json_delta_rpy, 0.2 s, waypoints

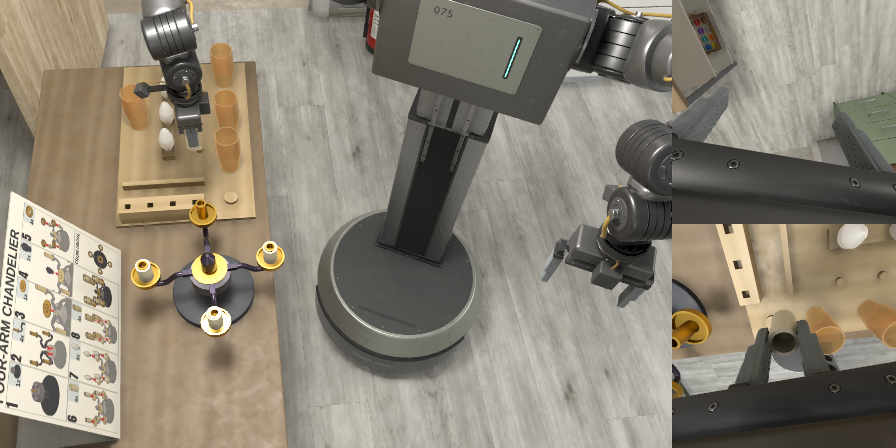R 308 -506 209, 0 0 -100, -85 -53 0, 28. L 506 291 444, 0 0 -100, 0 100 0, 110. Base. Camera 1109 33 1369, -52 -13 -85, -34 94 6

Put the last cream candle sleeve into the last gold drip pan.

{"right": {"position": {"x": 77.8, "y": 49.4, "z": 30.0}, "rotation": {"roll": 0.2, "pitch": 0.0, "yaw": 0.0}, "grip": 0.20}, "left": {"position": {"x": 0.6, "y": -0.1, "z": 0.1}, "rotation": {"roll": -0.1, "pitch": 0.0, "yaw": 0.0}}, "base": {"forward": 0.2, "left": -0.1, "turn_left": 0.0}}
